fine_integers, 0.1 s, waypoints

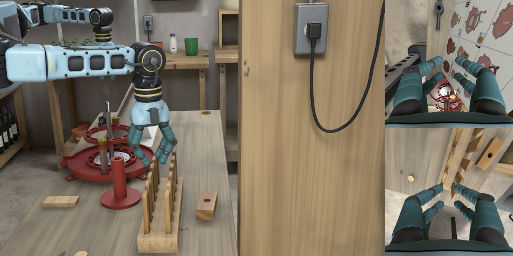R 457 -438 208, 0 -1 -100, 99 14 0, 19, tips 18 -18 131, 19 17 131, -19 18 131, -19 -17 131. L 362 338 231, 0 0 -100, 100 -1 0, 21, tips 18 19 131, 19 -18 131, -19 -19 131, -19 19 131. Base. Camera 387 -1365 596, 16 93 -33, 98 -18 -3
45661,-43760,20810,20493,23710,-95,1898,1834,-1776,13095,1857,1742,13087,-1857,1819,13118,-1857,-1748,13083,36156,33785,23111,22287,22100,-33,2138,1842,1909,13120,1857,-1849,13069,-1857,-1901,13085,-1857,1885,13087,0,0,0

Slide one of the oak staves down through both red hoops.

47482,-49710,17047,24097,20092,46,1917,1836,-1776,13062,1857,1773,13096,-1857,1841,13071,-1857,-1783,13093,36175,33788,23089,22295,22159,-7,2099,1843,1925,13125,1857,-1879,13078,-1857,-1934,13094,-1857,1958,13097,16,15,-1
